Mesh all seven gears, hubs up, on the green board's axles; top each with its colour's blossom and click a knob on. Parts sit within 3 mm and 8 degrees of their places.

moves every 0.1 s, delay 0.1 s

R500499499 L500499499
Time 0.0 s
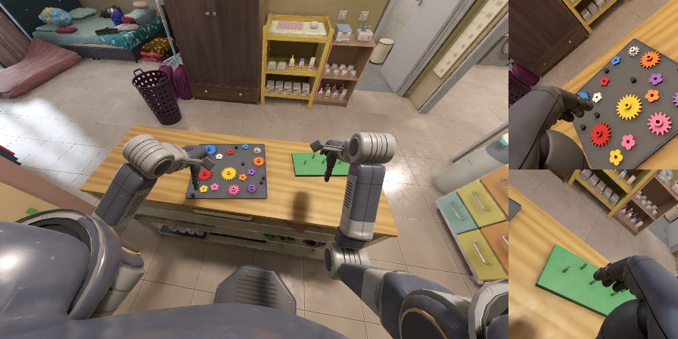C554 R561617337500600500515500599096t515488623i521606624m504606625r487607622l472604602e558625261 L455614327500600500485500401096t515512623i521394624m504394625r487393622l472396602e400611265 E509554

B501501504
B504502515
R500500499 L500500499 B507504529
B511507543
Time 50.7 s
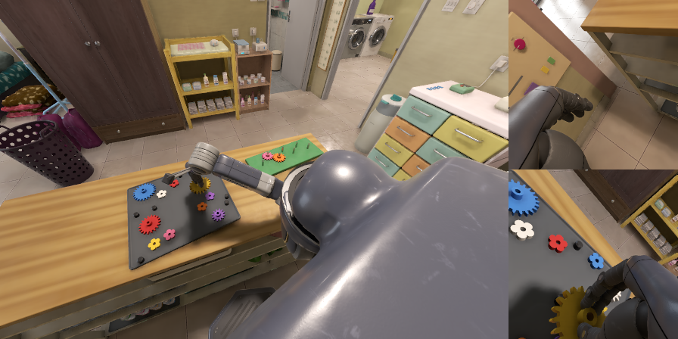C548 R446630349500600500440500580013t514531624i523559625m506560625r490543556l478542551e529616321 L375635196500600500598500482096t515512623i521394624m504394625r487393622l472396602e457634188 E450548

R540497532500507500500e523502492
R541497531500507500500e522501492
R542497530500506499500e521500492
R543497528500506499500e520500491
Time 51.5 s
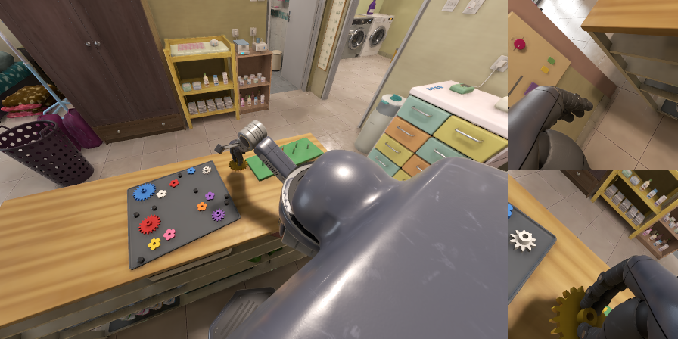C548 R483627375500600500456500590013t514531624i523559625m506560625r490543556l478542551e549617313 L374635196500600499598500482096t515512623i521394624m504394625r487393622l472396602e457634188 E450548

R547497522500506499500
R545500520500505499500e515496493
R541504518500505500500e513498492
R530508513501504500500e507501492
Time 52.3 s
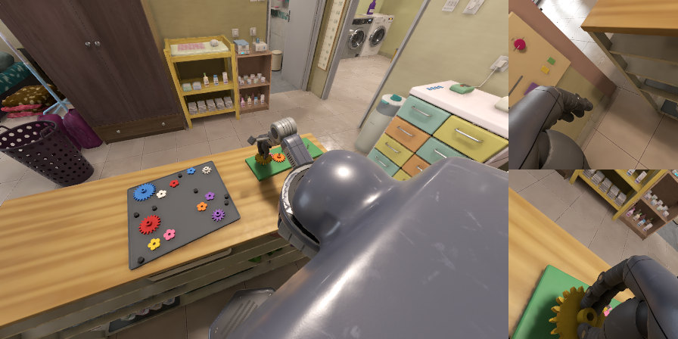C548 R509632388500600500466500594013t514531624i523559625m506560625r490543556l478542551e557617306 L374635196500600499598500482096t515512623i521394624m504394625r487393622l472396602e457634188 E450548

hold
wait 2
R499499498
hold
hold
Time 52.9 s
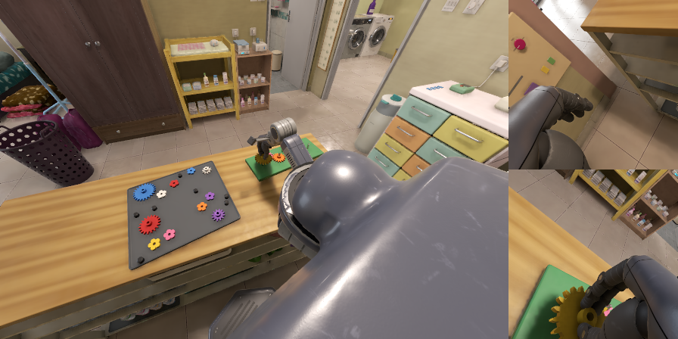C548 R508632387500600500466500594013t514531624i523559625m506560625r490543556l478542551e556617306 L374635196500600499598500482096t515512623i521394624m504394625r487393622l472396602e457634188 E450548

hold
R500499498500501500500
R499500498500504500500
R499501499500504500500
R500503499
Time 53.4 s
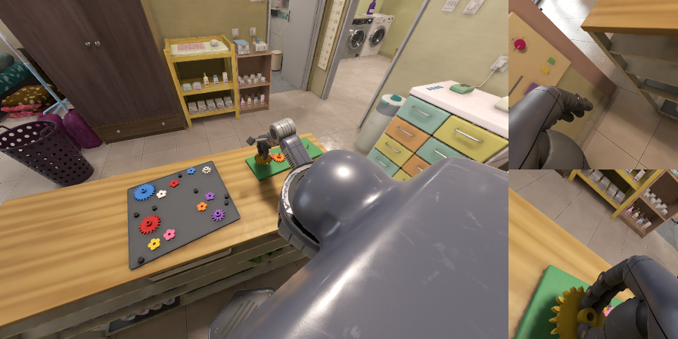C548 R508632387500600500468500595013t514531624i523559625m506560625r490543556l478542551e556618306 L374635196500600499598500482096t515512623i521394624m504394625r487393622l472396602e457634188 E450548

R500505499500501500500
R501505499
R501505499
R500505499
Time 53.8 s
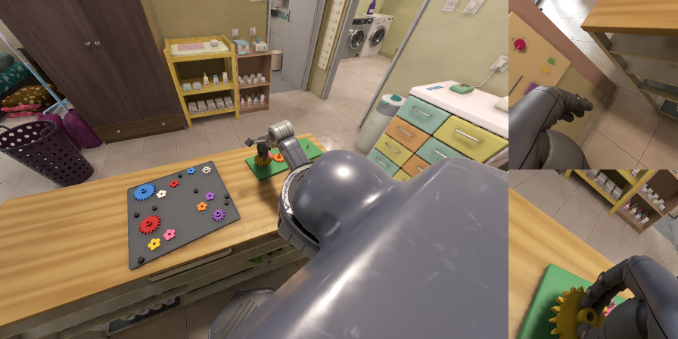C548 R508634387500600500471500596013t514531624i523559625m506560625r490543556l478542551e555619305 L374635196500600499598500482096t515512623i521394624m504394625r487393622l472396602e457634188 E450548

R500504499
R501504499
R501505499
R500505499
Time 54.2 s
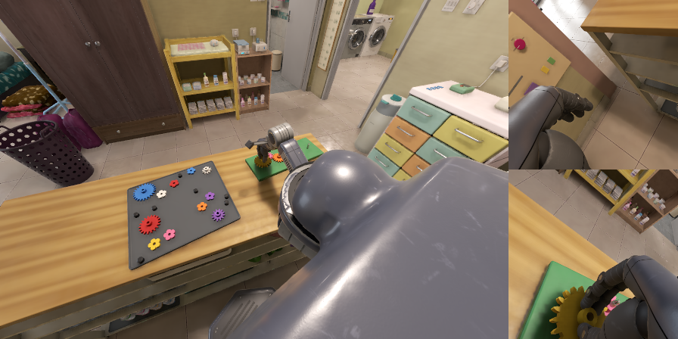C548 R508636387500600500471500596013t514531624i523559625m506560625r490543556l478542551e554620304 L374635196500600499598500482096t515512623i521394624m504394625r487393622l472396602e457634188 E450548

R500504499
R500504499
R500505499
R500505499
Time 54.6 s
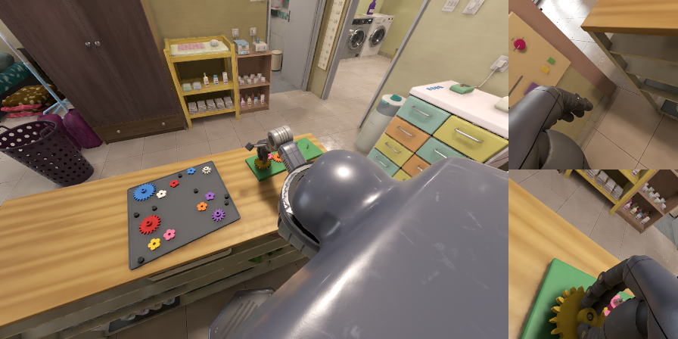C548 R508639387500600500471500596013t514531624i523559625m506560625r490543556l478542551e554621302 L374635196500600499598500482096t515512623i521394624m504394625r487393622l472396602e457634188 E450548

R500505499
R500505499t502511497i500496499m499494498
R500504498
R501504498
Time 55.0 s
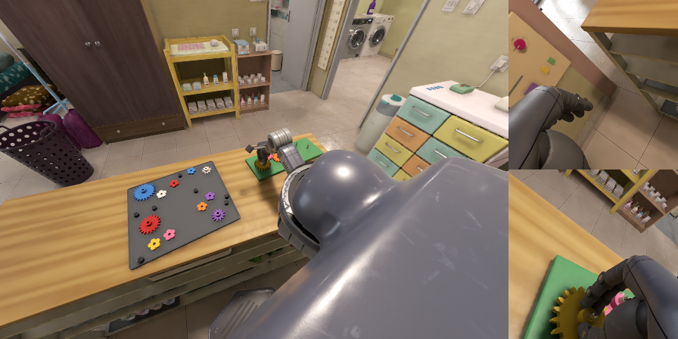C548 R508641387500600500471500596013t514531624i523559625m506560625r490543556l478542551e553621301 L374635196500600499598500482096t515512623i521394624m504394625r487393622l472396602e457634188 E450548

R501503499
hold
R500500499
hold
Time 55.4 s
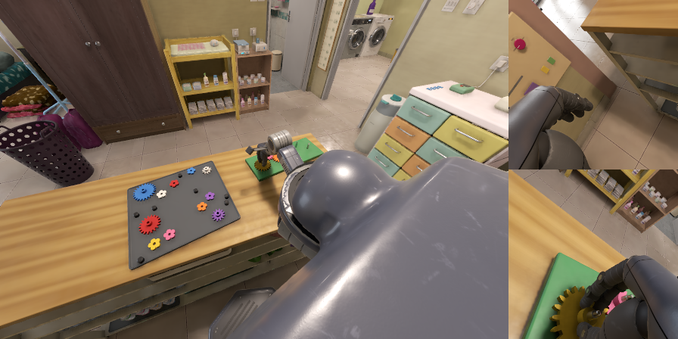C548 R508643387500600500471500596013t515531624i524559625m506560626r490543556l478542551e553622300 L374635196500600499598500482096t515512623i521394624m504394625r487393622l472396602e457634188 E450548

hold
Rt500505499i499498500m500497499
R500499499t500499500i500501500m500499500
Rt500498500i500502500m500502500
Rt500497500i500503500m500503500
Rt500497500i500504500m500504500
Rm500503500
R501498499i500505500m500505500r500500503l500499501
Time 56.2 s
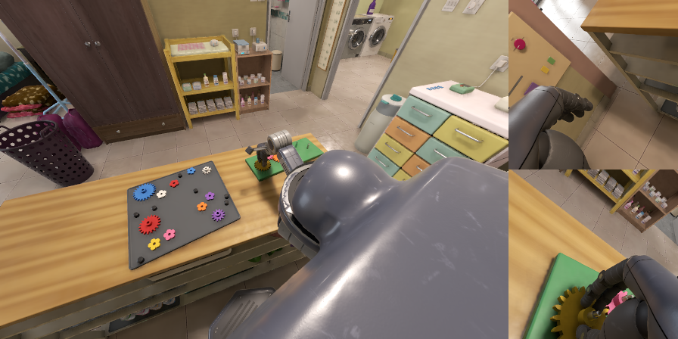C548 R508643387500600500471500596020t515528624i524562625m506563626r490543556l478542551e553622300 L374635196500600499598500482096t515512623i521394624m504394625r487393622l472396602e457634188 E450548

R501493499t500496500i500507500m500508500r500499504l501498505
R500486499r500498507l500499504e506493508
R499474498i500504500l500499503
R497465496500499500500t500498500m501501499r500500503l500500502
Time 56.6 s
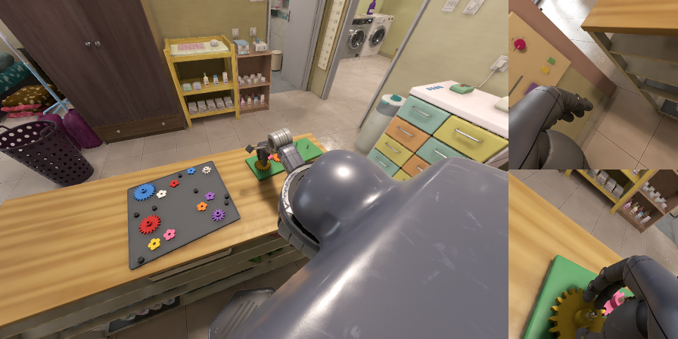C548 R508640387500600500471500596031t515524624i524569625m506570626r490541560l478540555e554621302 L374635196500600499598500482096t515512623i521394624m504394625r487393622l472396602e457634188 E450548

R492468492500495500500r500500502
R486477487500491500500r500500502l500500502
R479487481500487500500
R474494476500484500500r500500502l500500502e500500500
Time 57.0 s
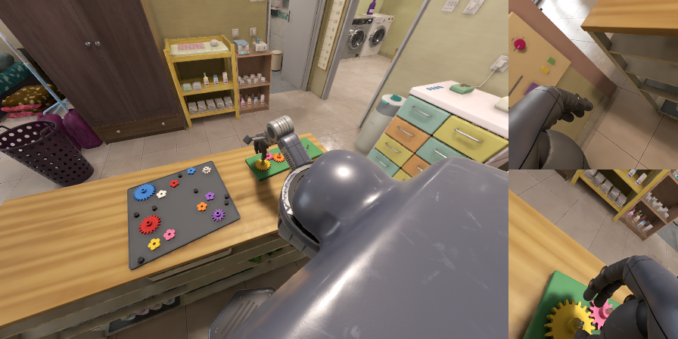C548 R504628384500600500464500593033t515523624i524571625m507571625r490541564l478540557e556617308 L374635196500600499598500482096t515512623i521394624m504394625r487393622l472396602e457634188 E450548

R470498471499483500500r500499501e498502498
R468499468500482500500l501500501e496503498
R468500467500482501500e495504499
R470500468500482501500e495503500
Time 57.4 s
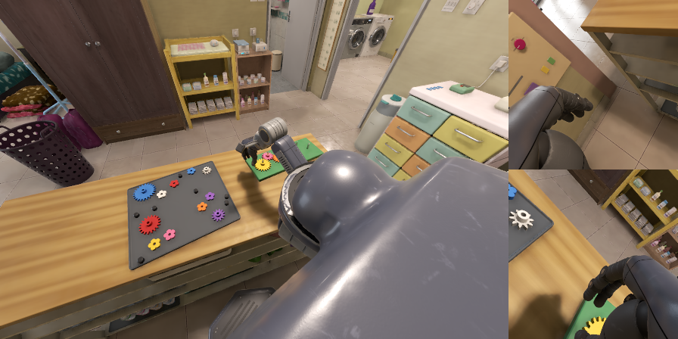C548 R493626374500600500445500583033t515523624i524571625m507571625r490540566l478540559e555618307 L374635196500600499598500482096t515512623i521394624m504394625r487393622l472396602e457634188 E450548

R472499468500482500500l500499501
R475499469499482500500
R477500470499482500500
R479500470500482500500
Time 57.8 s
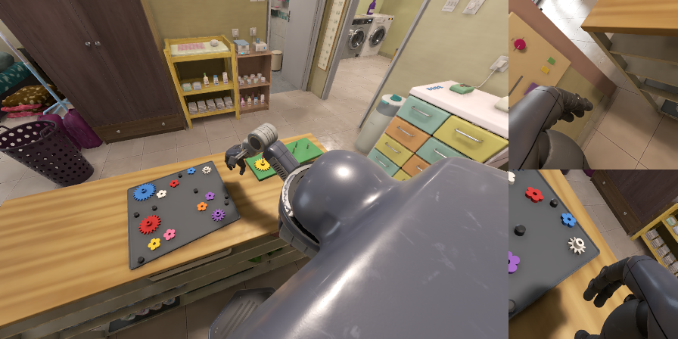C548 R479626358500600500422500562033t515523624i524571625m507571625r490540566l479539560e553619307 L374635196500600499598500482096t515512623i521394624m504394625r487393622l472396602e457634188 E450548

R481499471500482501500
R483499472500482501500e499498504
R485499472500482500500
R488499472500483500500
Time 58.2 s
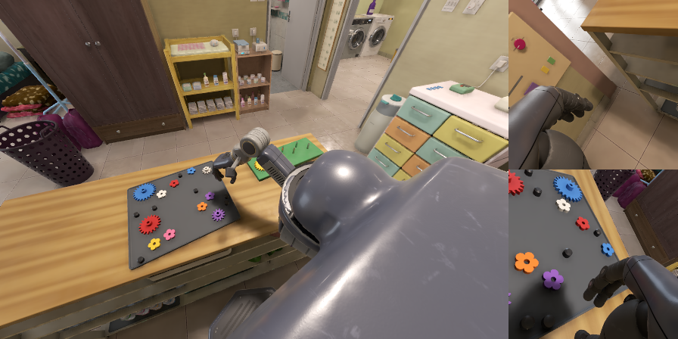C548 R470626346500600500408500538034t515523624i524571625m507571625r490540566l478539560e551619308 L374635196500600499598500482096t515512623i521394624m504394625r487393622l472396602e457634188 E450548

R490500473499483500500
R492500473499482500500
R494499474500482500500
R496500475500482500500
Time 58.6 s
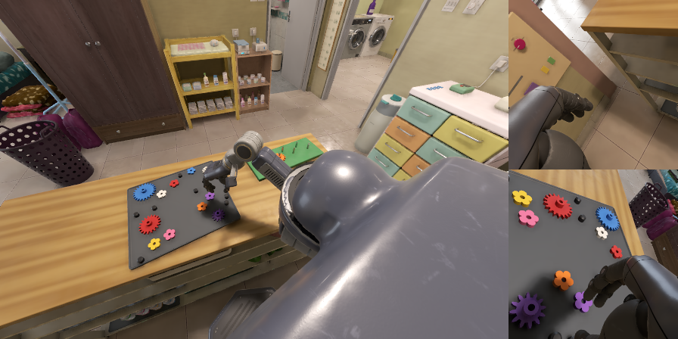C548 R465626334500600500401500512034t515523624i524571625m507571625r490540566l478539560e550618310 L374635196500600499598500482096t515512623i521394624m504394625r487393622l472396602e457634188 E450548

R497505476500484500500
R498511478500487500500
R500522485500493500500e503509481
R500531492
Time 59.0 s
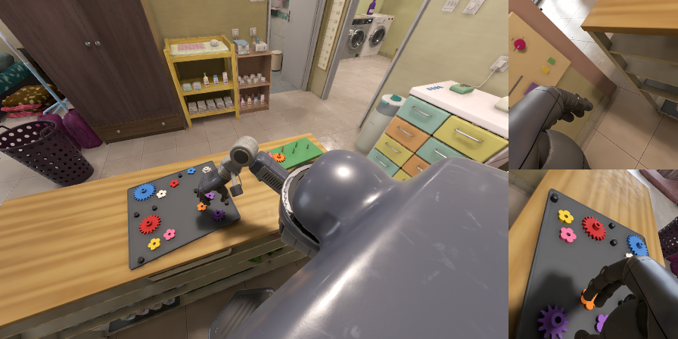C548 R464629324500600500401500488034t515523624i524571625m507571625r490540566l478539560e549619309 L374635196500600499598500482096t515512623i521394624m504394625r487393622l472396602e457634188 E450548

R500527496499500501500
R500518498
R501509500
hold
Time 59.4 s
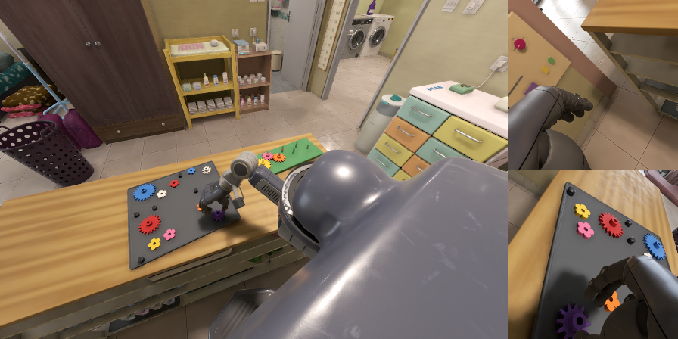C548 R463640322500600500401500486034t515523624i524571625m507571625r490540566l478539560e550624299 L374635196500600500598500482096t515512623i521394624m504394625r487393622l472396602e457634188 E450548

hold
hold
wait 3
R502500500
hold
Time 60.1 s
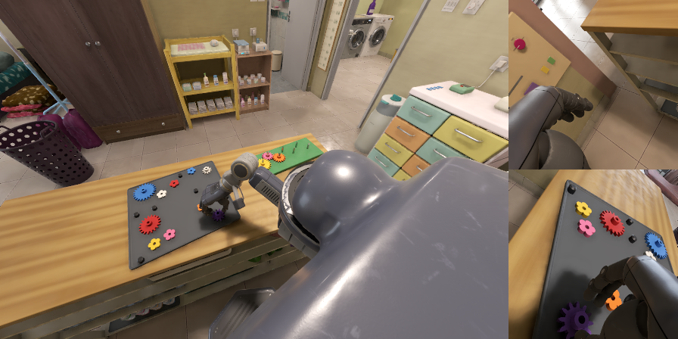C548 R464641322500600500401500486034t515523624i524571625m507571625r490540566l478539560e550624298 L374635196500600499598500482096t515512623i521394624m504394625r487393622l472396602e457634188 E450548

hold
R500499499
R500500499t500503500i500496500m500497500
R500504499t500504500i500495500m500496500
R500509499i500495500
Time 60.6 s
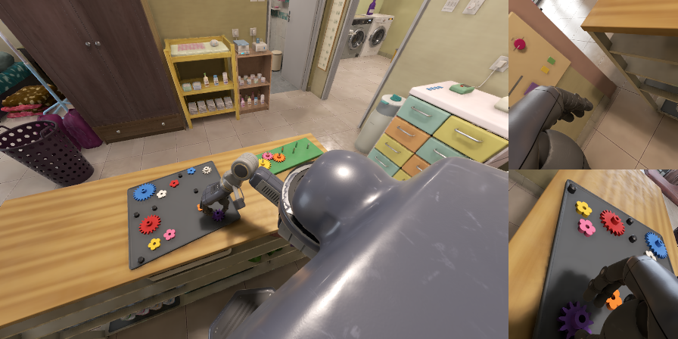C548 R464641322500600500401500486031t515524624i524569625m507570625r490540566l478539560e550624298 L374635196500600499598500482096t515512623i521394624m504394625r487393622l472396602e457634188 E450548

R500511499t500504500i500495500m500496500
R500510499t500503500i500495500m500496500
Rt500503500i500495500m500496500
R500501500t500503501i500494500m500496501
